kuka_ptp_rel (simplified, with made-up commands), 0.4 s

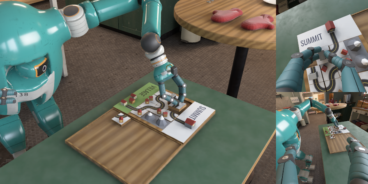R joints 55 56 18 120 128 -87 63, 384 -158 275, -10 94 -34, 99 9 -5, 126, tips 0 -75 146, 12 74 147, -12 74 147. L joints 103 104 -86 124 -119 55 -43, 540 390 65, 55 11 -82, -14 -97 -22, 8, tips 0 13 145, 12 -9 146, -12 -14 147. Torso joints 361. Base. Camera 1112 -282 679, -64 53 -55, 64 77 1

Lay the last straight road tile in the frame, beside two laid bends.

R: PTP_REL {A1 -0.68, A2 -0.37, A3 -0.16, A4 0.06, A5 -0.32, A6 -0.04, A7 -0.42}
L: PTP_REL {A1 1.13, A2 -2.40, A3 -3.27, A4 -0.42, A5 -2.80, A6 1.74, A7 1.63}
L: GRIP(0.0)
SET_torso({t1 3.5})
